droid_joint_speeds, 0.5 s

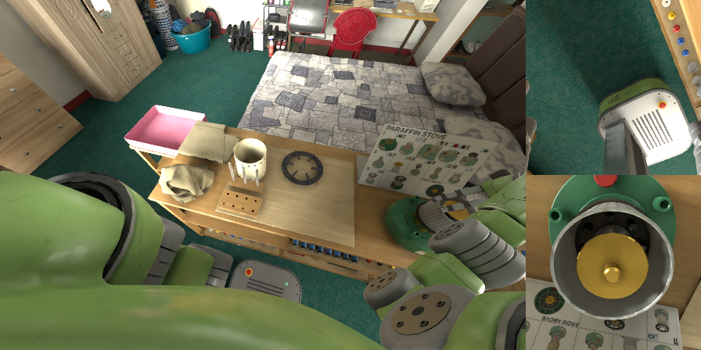R joints 42 24 66 23 118 150 -29, 473 -556 253, 0 0 -100, -26 97 0, 126, tips 19 -101 128, 18 101 130, -18 102 129, -18 -102 129. L joints 90 -20 39 92 56 -143 117, 83 527 50, 0 0 -100, 87 -50 0, 126, tips 18 74 147, 18 -74 147, -18 -74 147, -18 74 147. Torso joints 747. Base. Camera 99 17 780, 51 14 -85, 26 -97 0

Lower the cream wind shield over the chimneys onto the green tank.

[-0.15, -0.33, 0.30, 0.04, 0.01, 0.01, 0.15, 0.00, 0.000, 0.010, 0.008, 0.000, -0.011, 0.008, 0.000, -0.010, 0.008, 0.000, 0.011, 0.008, 0.00, 0.02, -0.05, 0.00, -0.04, 0.05, -0.04, 0.00, 0.000, 0.000, 0.000, 0.000, 0.000, 0.000, 0.000, 0.000, 0.000, 0.000, 0.000, 0.000, 0.012, 0.000, 0.000, 0.000]
